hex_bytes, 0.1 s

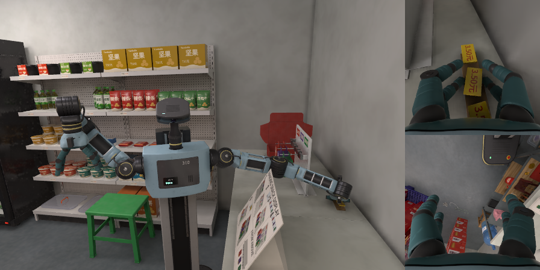R -449 309 795, 0 100 0, 98 0 20, 112, tips 19 -66 131, 19 66 131, -19 66 131, -19 -66 131. L 702 669 1170, 34 57 75, 91 -1 -42, 31, tips 19 24 131, 19 -24 131, -19 -23 131, -19 26 132. Base. Camera 701, -1 25 97, 100 4 0

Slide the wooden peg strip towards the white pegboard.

8008008008008008000008008008008008008008008008008008008007C27F77A0800800800B878008008008008008008008008008007FB7F3800800800
